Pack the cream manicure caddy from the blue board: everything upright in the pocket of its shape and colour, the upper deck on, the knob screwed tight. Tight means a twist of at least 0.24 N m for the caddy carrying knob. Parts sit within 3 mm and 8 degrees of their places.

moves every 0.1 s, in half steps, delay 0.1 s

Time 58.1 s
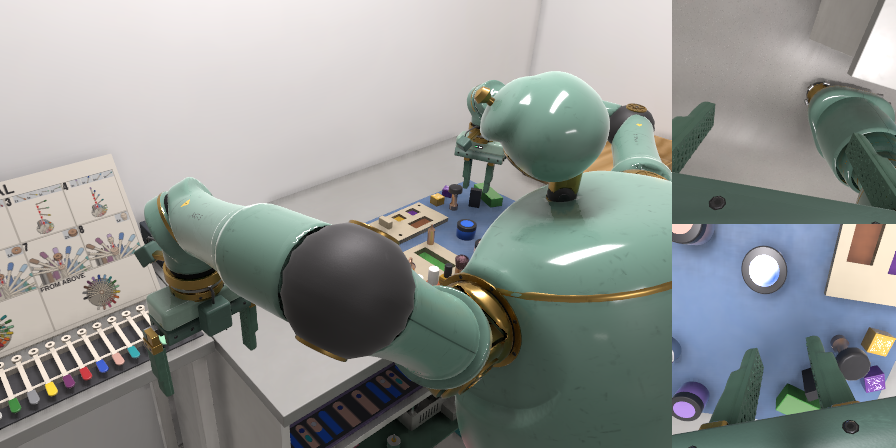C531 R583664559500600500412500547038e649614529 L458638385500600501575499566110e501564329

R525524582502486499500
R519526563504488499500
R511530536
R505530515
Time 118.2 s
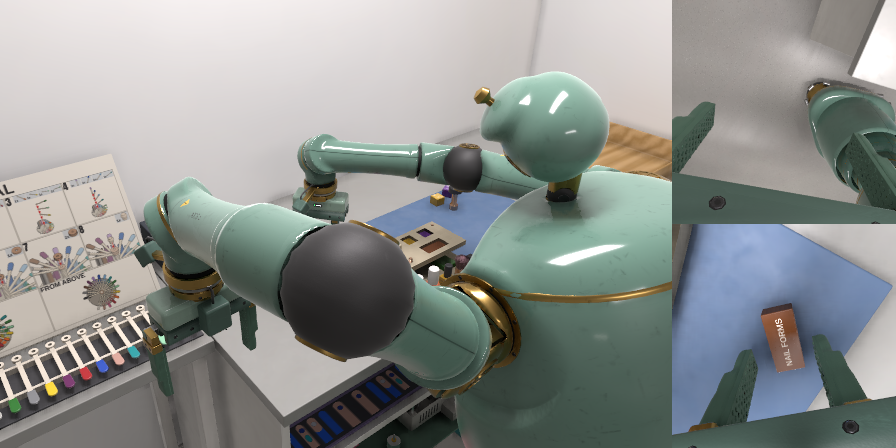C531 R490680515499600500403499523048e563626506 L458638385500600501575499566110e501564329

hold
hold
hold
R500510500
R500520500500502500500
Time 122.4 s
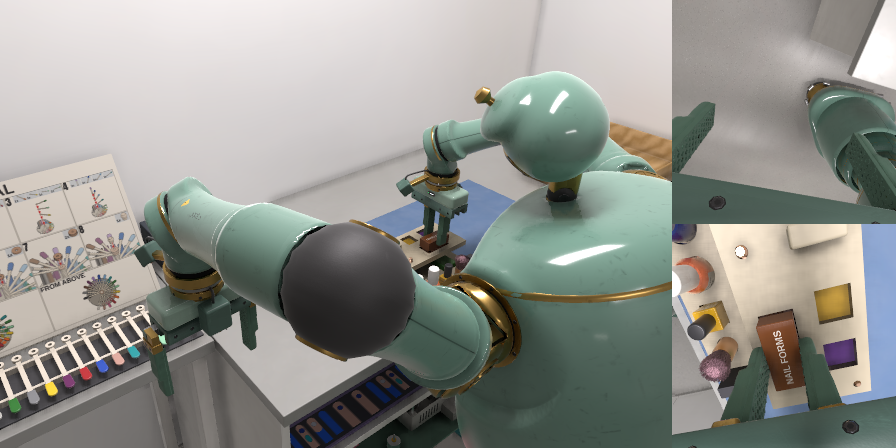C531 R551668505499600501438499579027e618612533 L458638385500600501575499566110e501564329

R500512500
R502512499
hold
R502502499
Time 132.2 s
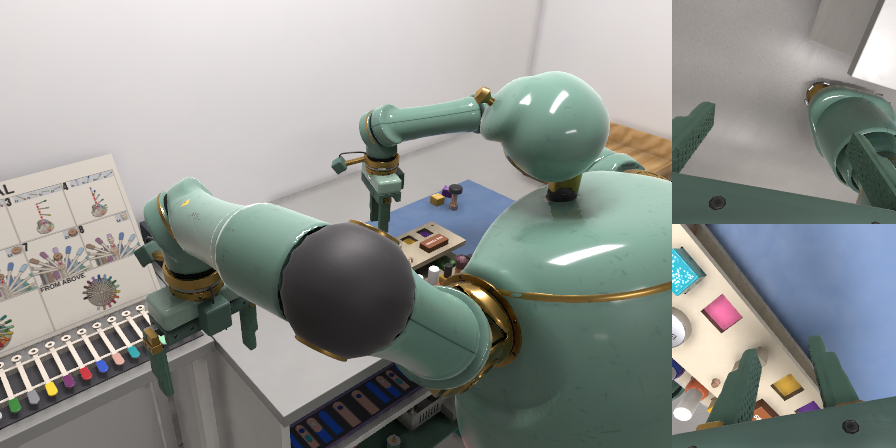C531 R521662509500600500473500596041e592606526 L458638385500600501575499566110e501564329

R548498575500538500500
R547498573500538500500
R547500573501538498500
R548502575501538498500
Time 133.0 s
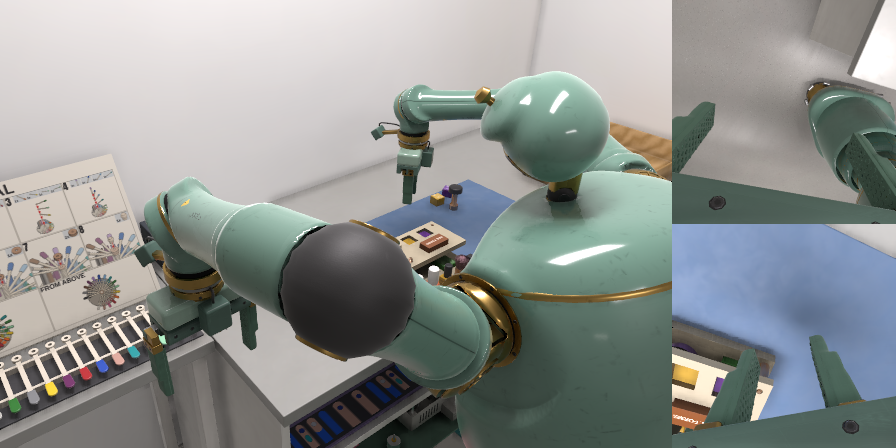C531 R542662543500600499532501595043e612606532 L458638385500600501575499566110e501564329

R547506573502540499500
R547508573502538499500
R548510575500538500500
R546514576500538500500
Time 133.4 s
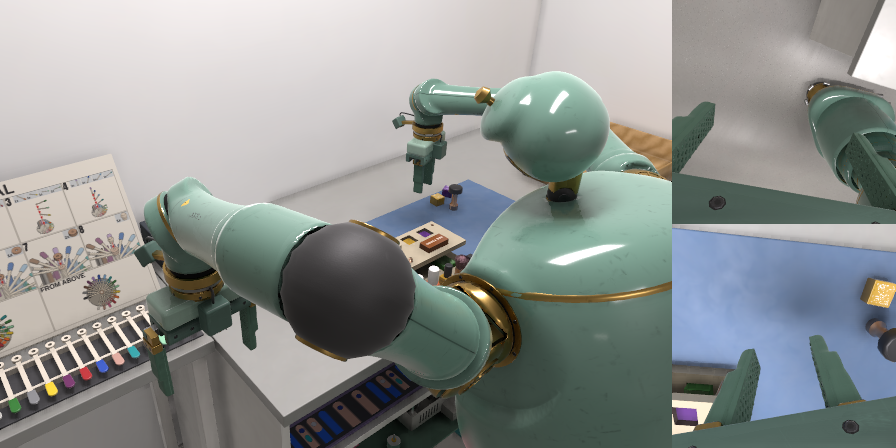C531 R552664559501600500557500582043e619607533 L458638385500600501575499566110e501564329

R547516573502538499500
R547520571502538499500
R544524568502536499500
R533534555502528499500
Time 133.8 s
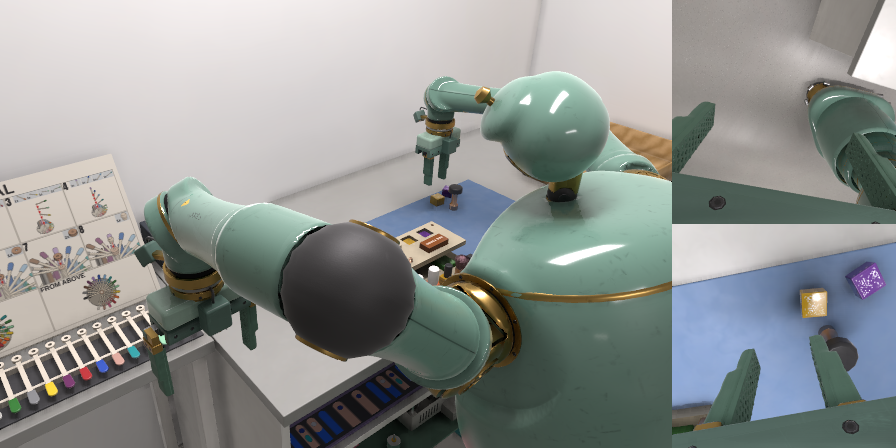C531 R561668575501600499578500563043e620610533 L458638385500600501575499566110e501564329

R518544532502516501500
R508548514502506501500
R504546505
R500534500
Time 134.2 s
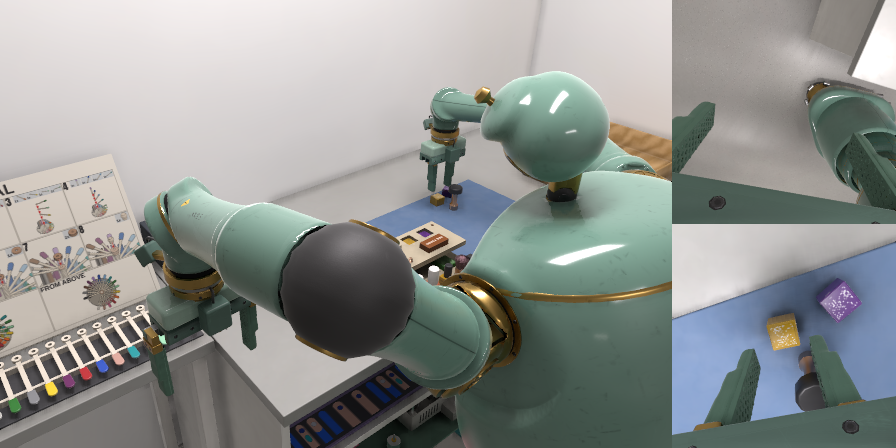C531 R565677581500600500584500554043e619615534 L458638385500600501575499566110e501564329

R499516498500500500500
R499502498
hold
hold
R499508502500498500500
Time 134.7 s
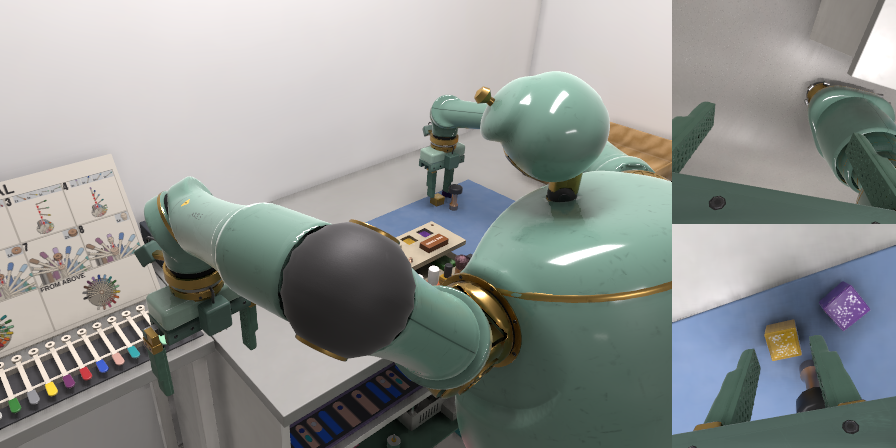C531 R565681581500600500584500554043e619617534 L458638385500600501575499566110e501564329

R499518502
R499522502
R498520501
R500512500
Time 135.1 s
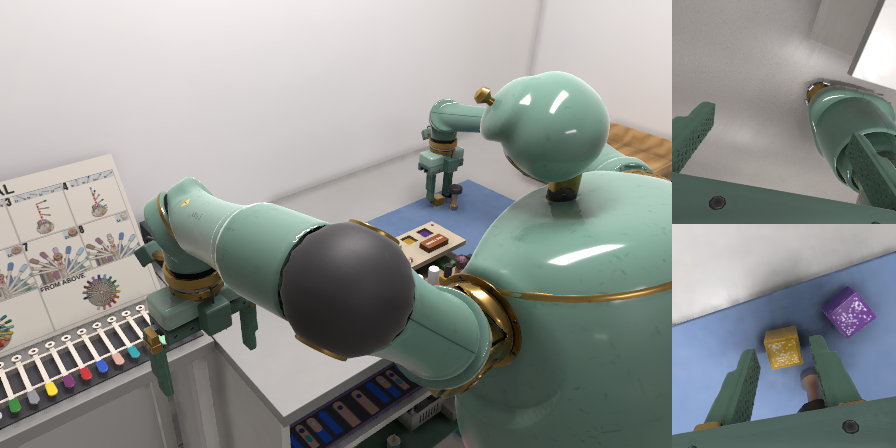C531 R565684582500600499584500555043e618619534 L458638385500600501575499566110e501564329

hold
hold
R499498498500500500460
R499498498500500500460
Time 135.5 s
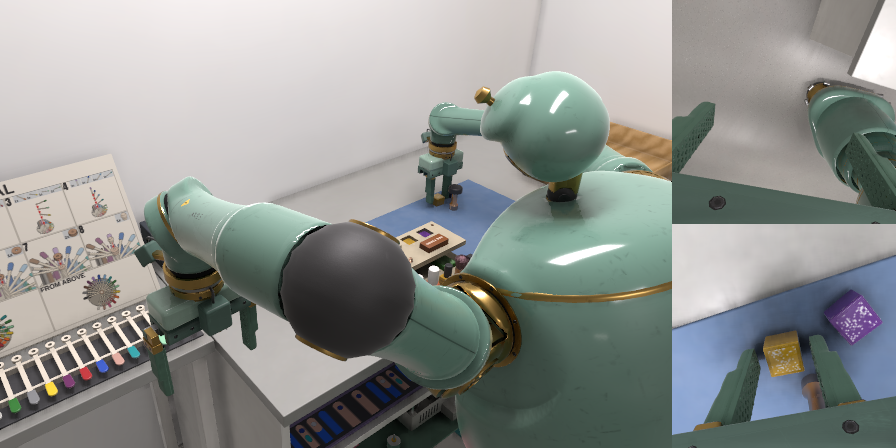C531 R565686582500600500584500555043e618620534 L458638385500600501575499566110e501564329

R500500500500500500462
hold
R502496499
R502480499
R499458498
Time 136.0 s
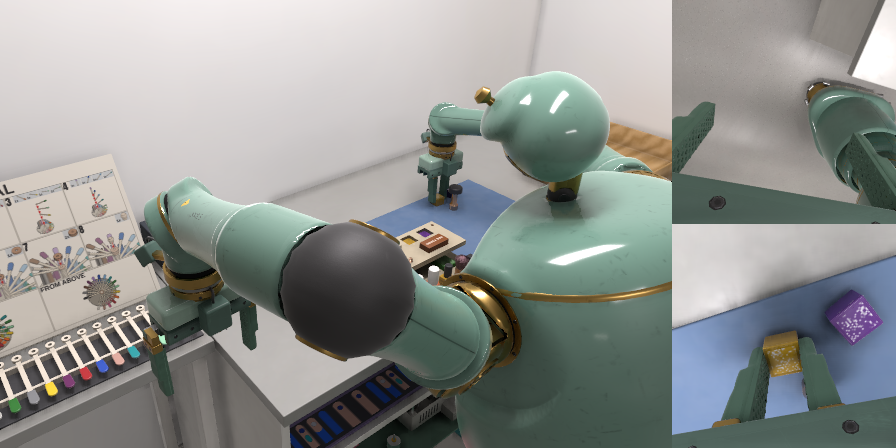C531 R565686582501600499584500555026e617620534 L458638385500600501575499566110e501564329

R499432498e502464499
R500416494e504456499
R493418477500498500500e511454497
R484430455
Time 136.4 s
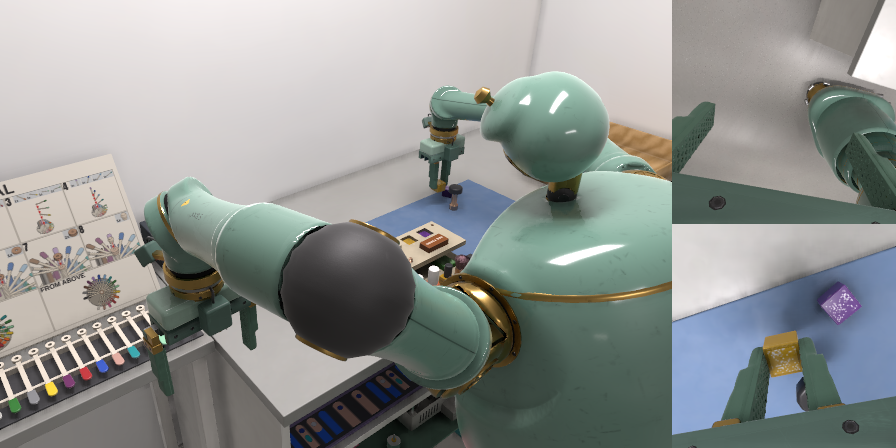C531 R564675582500600500584500555026e619613534 L458638385500600501575499566110e501564329

R474444428
R466458408499498498500
R460470397498496499500
R460478395498496501500
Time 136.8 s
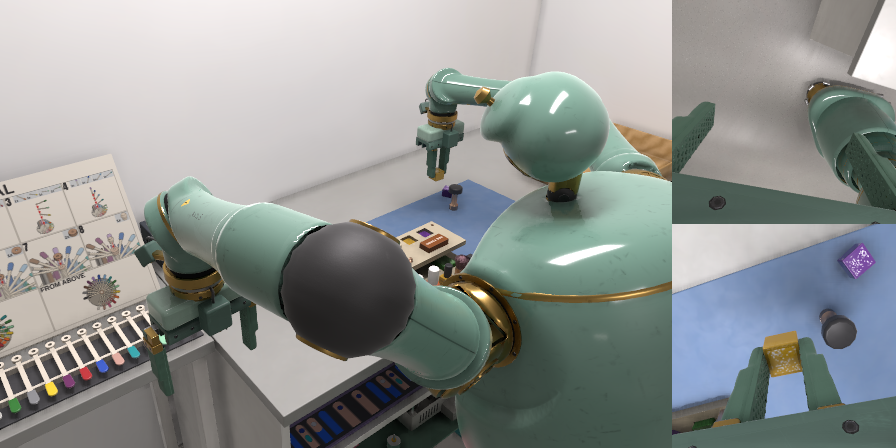C531 R559661568501600501583499556026e623605533 L458638385500600501575499566110e501564329

R460484395498496501500
R459488393498496501500
R459492391498496501500
R459498391498496501500
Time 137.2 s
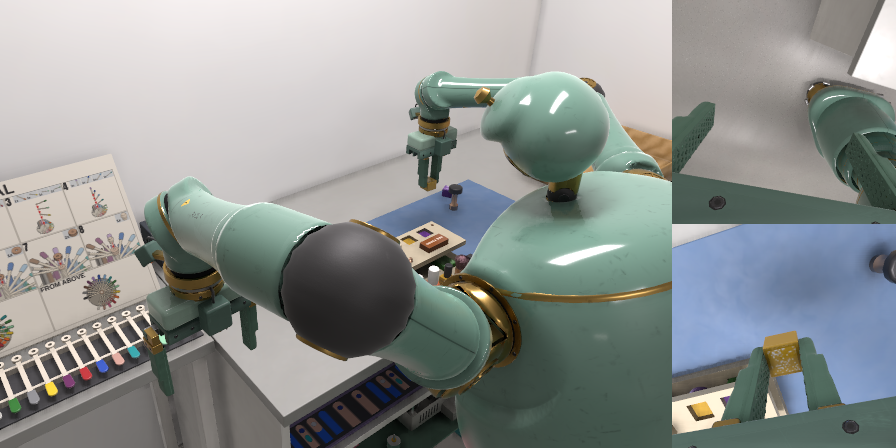C531 R552657549500600501581499558026e622601532 L458638385500600501575499566110e501564329

R459502393498496501500
R459506393498496499500
R463512398498496501500
R467518412498496501500
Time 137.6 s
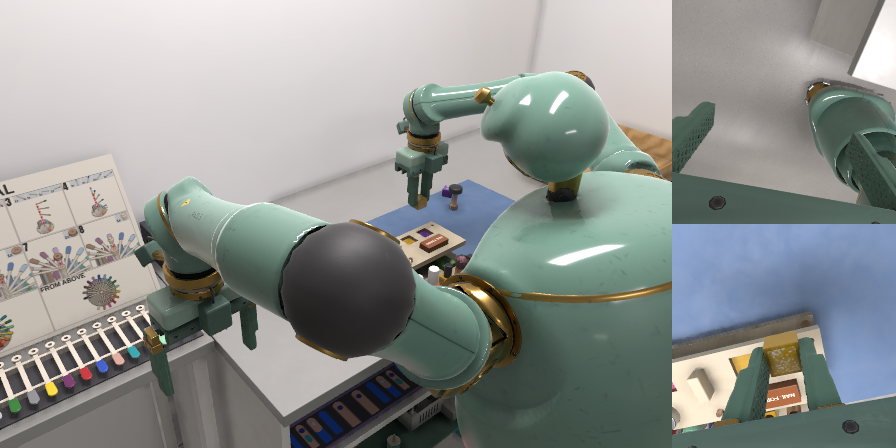C531 R543657524501600501579499561026e614597530 L458638385500600501575499566110e501564329

R478528442
R489534470
R497534489
R501528496
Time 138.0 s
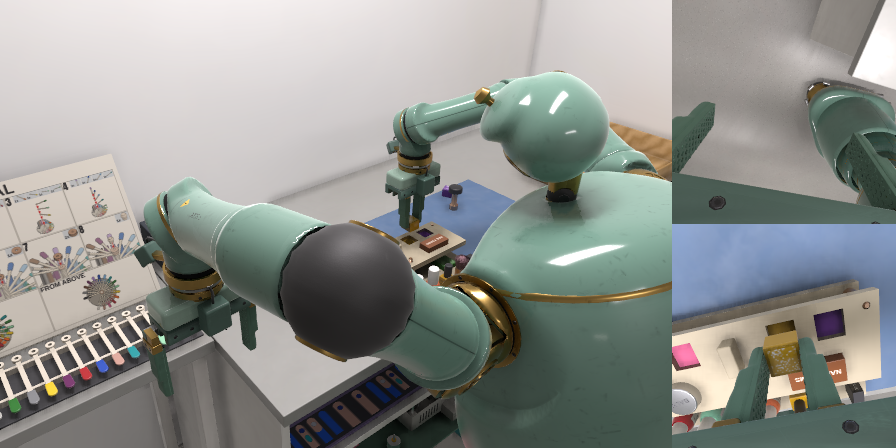C531 R538662511501600500578499562026e607597529 L458638385500600501575499566110e501564329

R502518499
hold
hold
hold
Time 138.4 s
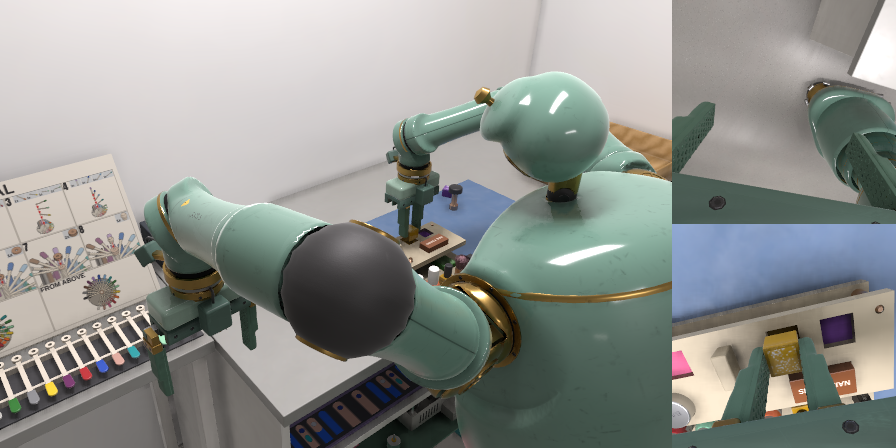C531 R538667511501600500578500562026e607600530 L458638385500600501575499566110e501564329

R500502500
R500508500
R502510499
R502512499
R502512499
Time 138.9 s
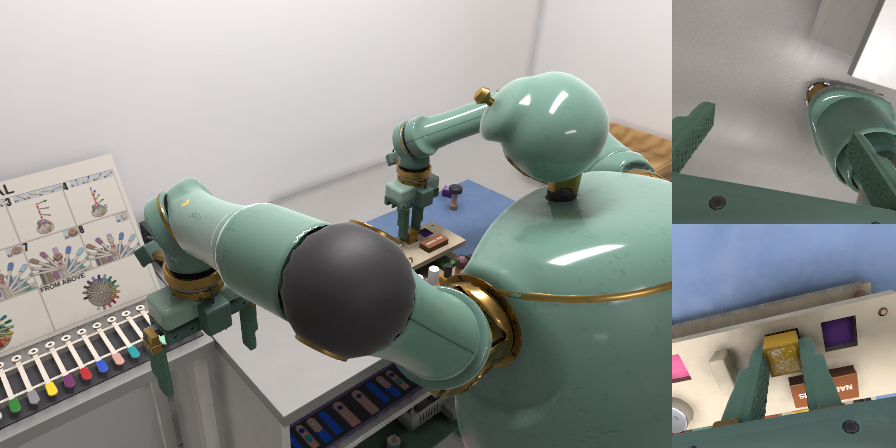C531 R538668511500600500578500562026e606600530 L458638385500600501575499566110e501564329

R500512500
R500508500
hold
hold
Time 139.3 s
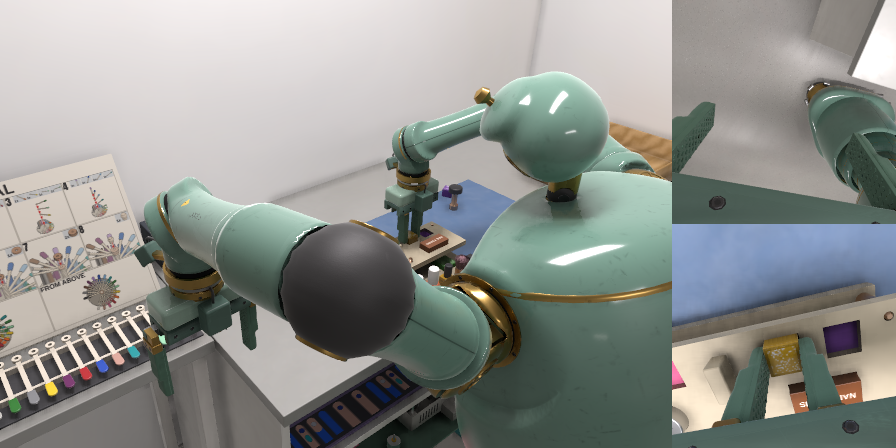C531 R538671511501600500578500562026e606602530 L458638385500600501575499566110e501564329

R501498498500500500510
hold
R500500500
hold
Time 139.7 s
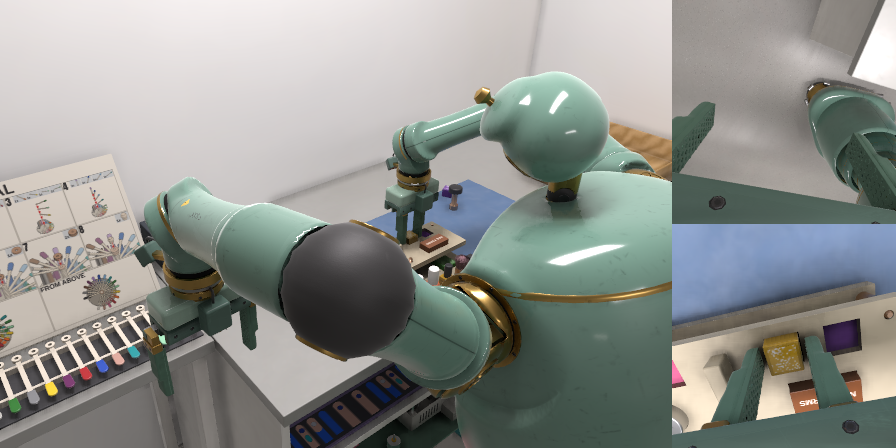C531 R538670511501600500578500562036e606602530 L458638385500600501575499566110e501564329

R500496500
R502482499
R504468505
R515462529500496500500
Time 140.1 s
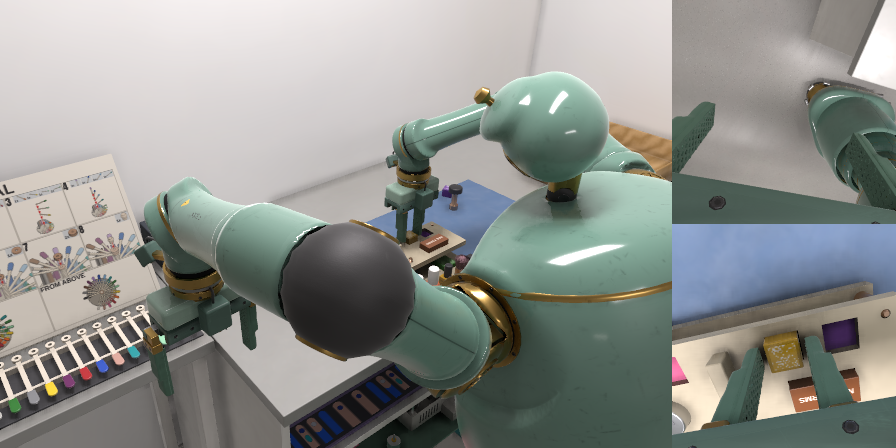C531 R538668511501600500578500562036e606601530 L458638385500600501575499566110e501564329

R526466557500490500500
R537474581500488500500
R543484594500486500509
R545490601500484500500
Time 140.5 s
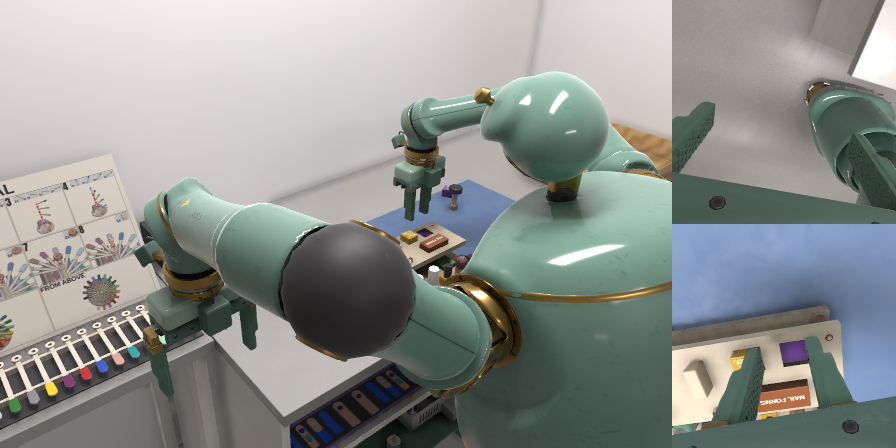C531 R544662524500600500574500567037e614600531 L458638385500600501575499566110e501564329

R545494601500484500500
R545498601502486499500
R548502603502486499500
R548504603502484499500
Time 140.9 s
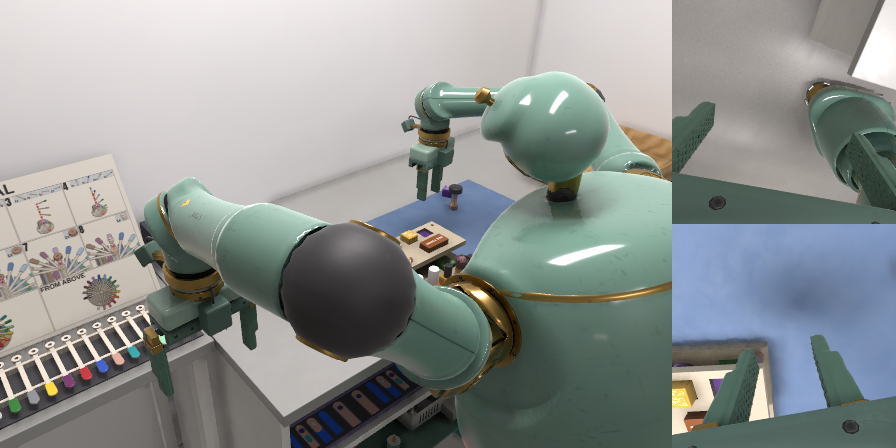C531 R553661546500600499566500575045e623604532 L458638385500600501575499566110e501564329

R547508601502484499500
R545510601502484499500
R545512601502484499500
R545516601502486499500
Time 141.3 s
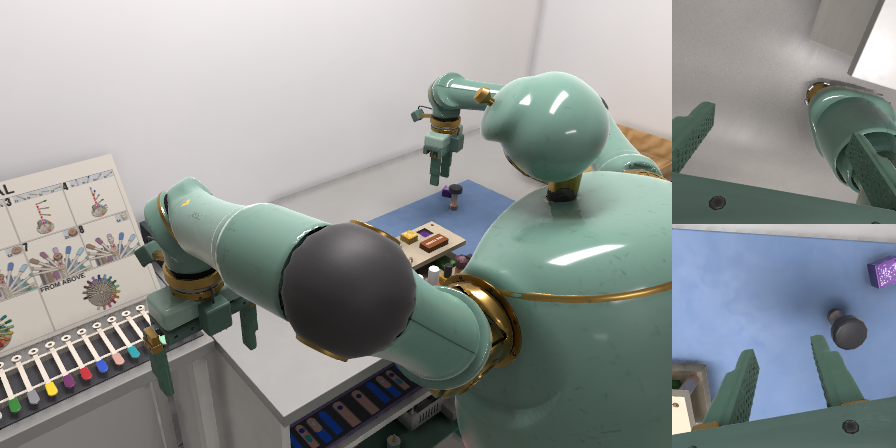C531 R563663567500600499556501583045e627609533 L458638385500600501575499566110e501564329

R545520599502486499500
R541528594502486501500
R536536585502486501500
R523546556
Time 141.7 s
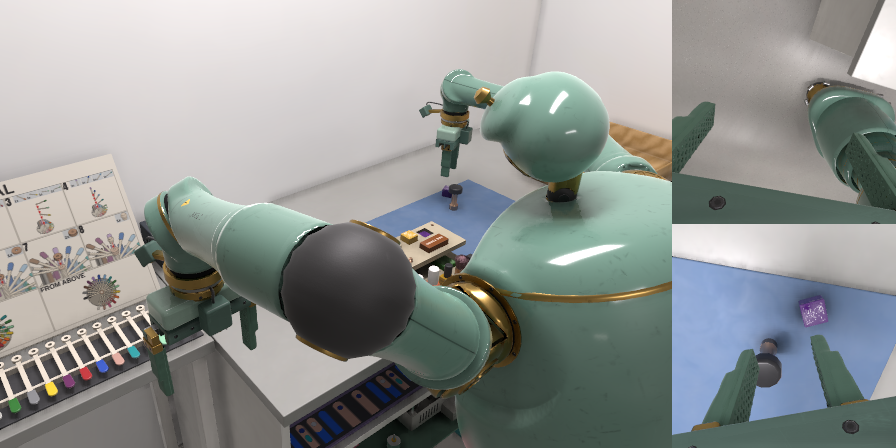C531 R572668587500600499547501588045e621614534 L458638385500600501575499566110e501564329

R511552528504496499500
R503550511
R499542502
R498526501
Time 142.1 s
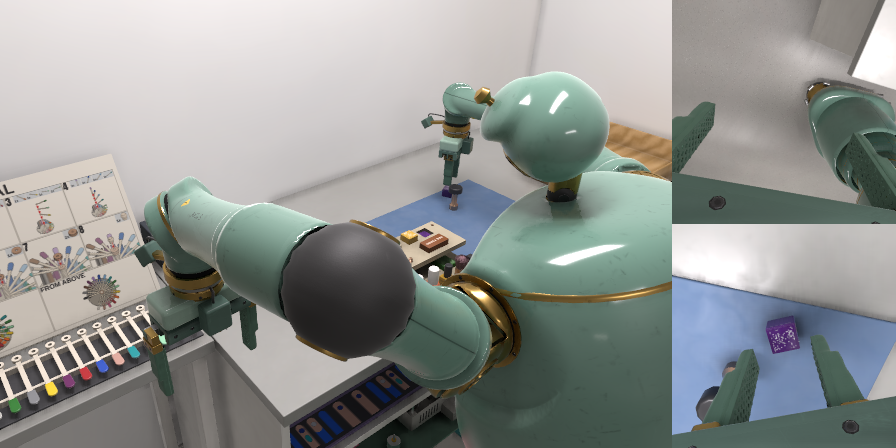C531 R574678593500600500545500589045e615620534 L458638385500600501575499566110e501564329

hold
hold
hold
R499508498
R498520499
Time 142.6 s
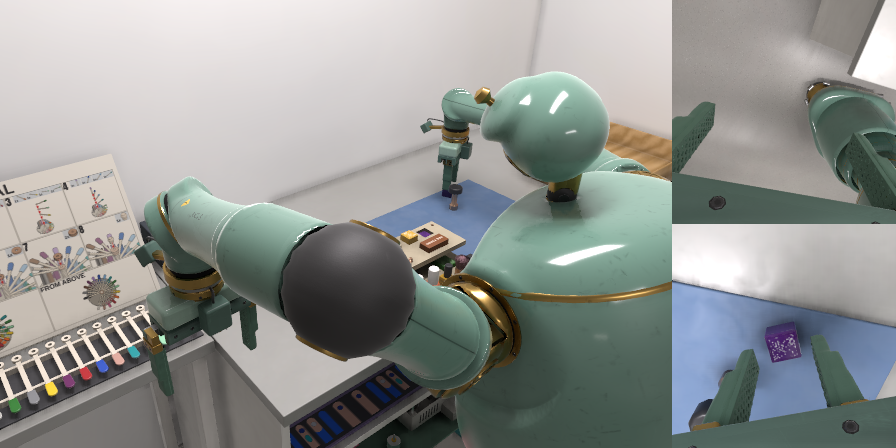C531 R574681593500600500545500589045e615621534 L458638385500600501575499566110e501564329

R498524499e494504500
R499520498
R502510499
hold
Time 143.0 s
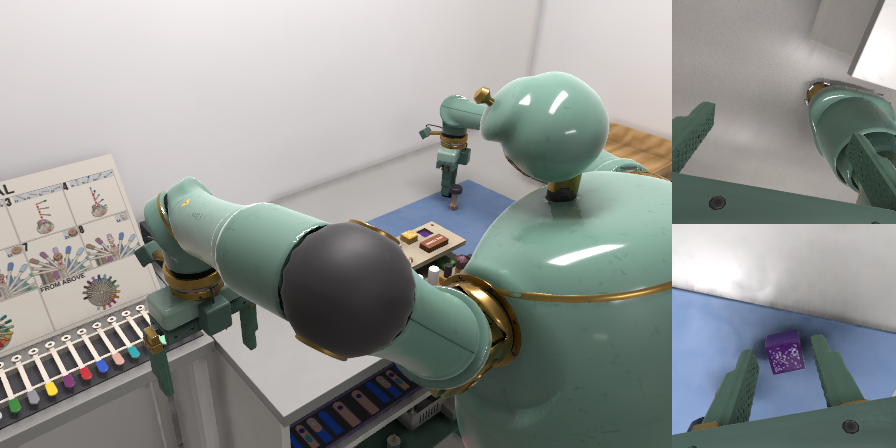C531 R574685593500600500545500589045e614622533 L458638385500600501575499566110e501564329

hold
R500498500500500500460
R500498500500500500460
R500498500500500500460
